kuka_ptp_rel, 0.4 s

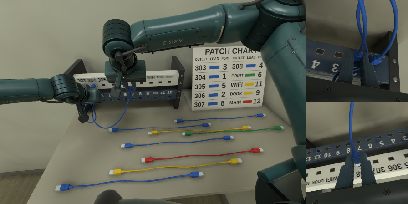R joints 117 22 -104 103 -98 82 -88, 509 -64 199, 51 -11 -86, 21 98 0, 13. L joints 106 29 -117 96 -119 49 -108, 605 92 95, 64 -14 -75, 22 98 1, 13. Torso joints 441. Base. Head -17 39. Camera 111 -25 445, 74 -23 -63, -30 -95 0

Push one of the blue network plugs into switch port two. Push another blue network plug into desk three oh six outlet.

R: PTP_REL {A1 -0.30, A2 0.00, A3 -0.13, A4 -0.57, A5 -0.06, A6 -0.26, A7 -0.50}
R: GRIP(6.9)
L: PTP_REL {A1 -1.02, A2 -1.89, A3 0.26, A4 -4.07, A5 1.26, A6 -1.07, A7 -1.92}
L: GRIP(6.5)
SET_base({forward -0.4, left 0.1, turn_left 0.06})
